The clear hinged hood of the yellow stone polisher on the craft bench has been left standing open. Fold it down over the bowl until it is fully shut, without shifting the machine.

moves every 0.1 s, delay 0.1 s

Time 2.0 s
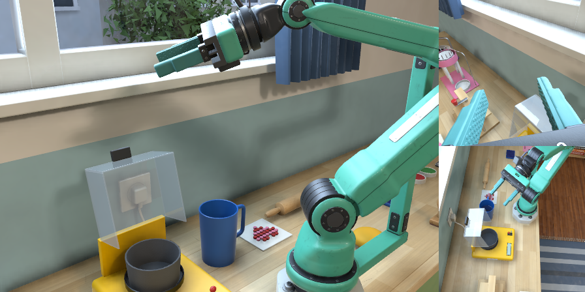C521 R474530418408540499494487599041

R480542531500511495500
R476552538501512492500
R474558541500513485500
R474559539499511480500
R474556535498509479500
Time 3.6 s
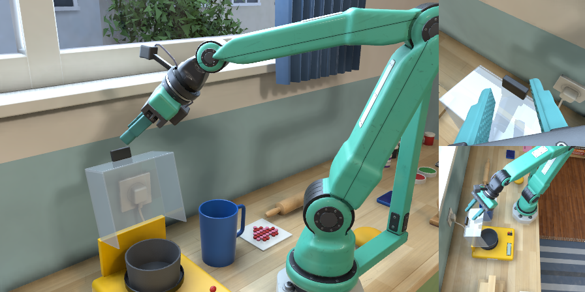C521 R454567440428568516511488599041

R483520504
R486516503
R492509502
R496505501
hold
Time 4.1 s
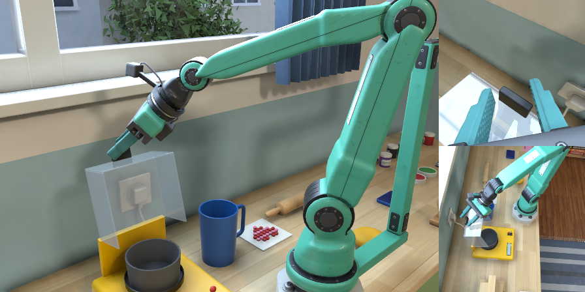C521 R448574442428568516511488599041

hold
hold
R502499498500500500497
R504499496500499500496
R508498492500498499500
R512499488501496499497
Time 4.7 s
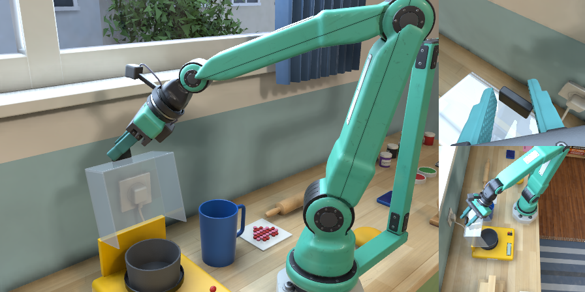C521 R449574441428568516511488599037

R517500482502494499500
R520502478503492499497
R523505474505488498500
R525508471508485497500
R525511471511481496500
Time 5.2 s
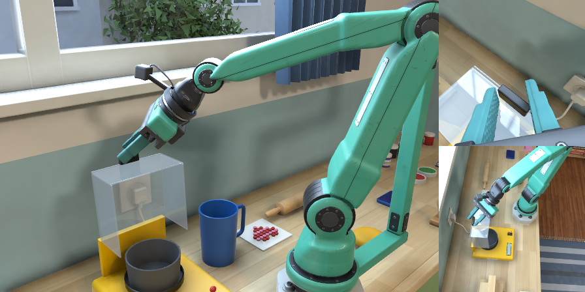C521 R456574433428568511500483599031

R523512473513479496497
R517511479513481497496
R512509485510485498500
R507505491506491499497
hold
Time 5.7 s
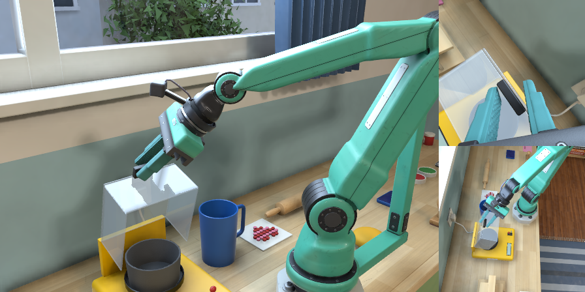C521 R464578424429570505475468591024

R501501498501498500497
hold
hold
hold
R501501497505494499518
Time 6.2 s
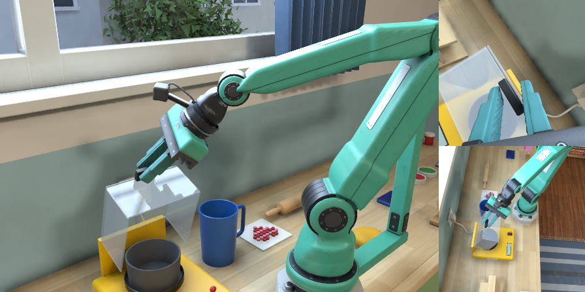C521 R465578423429570504472466590022

R504503494511487498500
R507507489519477497500
R510510485525470496500
R512513482528464496500
R513515480530461495500
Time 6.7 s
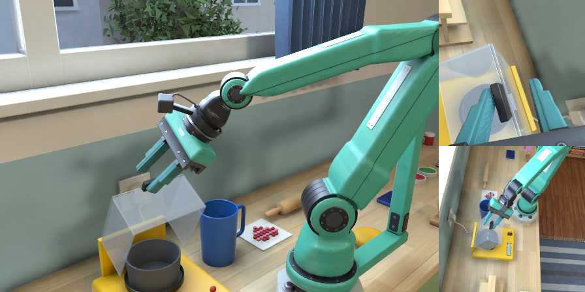C521 R467581419431572500446448566040

R514519479529460494500
R515522479528460493500
R516526479526460491500
R517529479525461490500
R517533480522462488500
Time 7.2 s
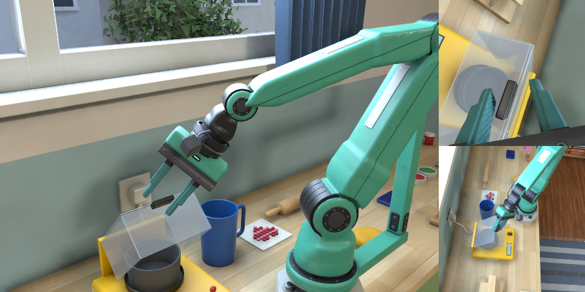C521 R474590411441581494419441503040

R517535482520463486500
R515539484517467485500
R514540486515471485500
R510540490511476486500
R508538493509481487500
